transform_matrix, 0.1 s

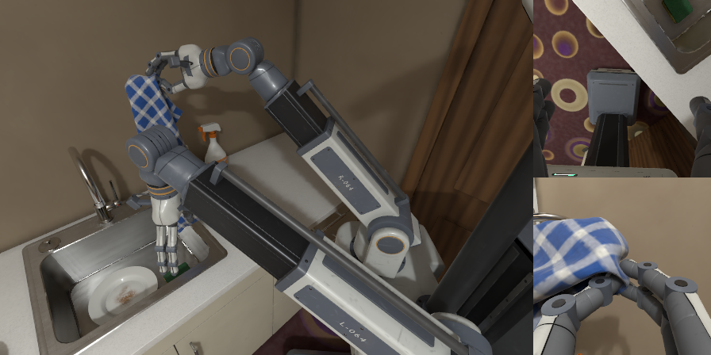R 640 -316 1484, 94 -23 -24, 15 -35 92, 0, tips 0 -7 146, 12 5 148, -12 3 146. L 552 -57 1191, 0 0 -100, 0 -100 0, 126, tips 0 75 145, 12 -74 147, -12 -74 147. Camera 323 340 1675, 6 -80 -60, -100 -7 -1
right matrix: 0.295 0.151 0.943 0.640 0.908 -0.350 -0.228 -0.316 0.296 0.924 -0.241 1.484; gripper: 0.000; thumb: 0.000 -0.007 0.146; index: 0.012 0.005 0.148; middle: -0.012 0.003 0.146
left matrix: 1.000 0.000 0.003 0.552 0.000 -1.000 0.000 -0.057 0.003 0.000 -1.000 1.191; gripper: 0.126; thumb: 0.000 0.075 0.145; index: 0.012 -0.074 0.147; middle: -0.012 -0.074 0.147

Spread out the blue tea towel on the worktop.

right matrix: 0.205 0.101 0.973 0.652 0.915 -0.372 -0.155 -0.268 0.347 0.923 -0.169 1.504; thumb: 0.000 0.027 0.123; index: 0.012 -0.024 0.130; middle: -0.012 -0.022 0.131
left matrix: 1.000 0.000 0.003 0.552 0.000 -1.000 -0.001 -0.057 0.003 0.001 -1.000 1.191
